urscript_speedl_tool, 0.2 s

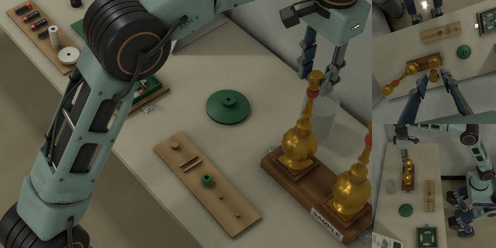R 230 780 717, 0 100 0, -61 0 80, 41. Base. Camera 1087, 0 79 61, 100 0 0

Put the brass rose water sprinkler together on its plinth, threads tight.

speedl(in_tool([-0.003, -0.001, 0.002, -0.03, 0.03, -1.96]), a=5)
rq_move(179)
set_base([0.000, 0.000, 0.00])
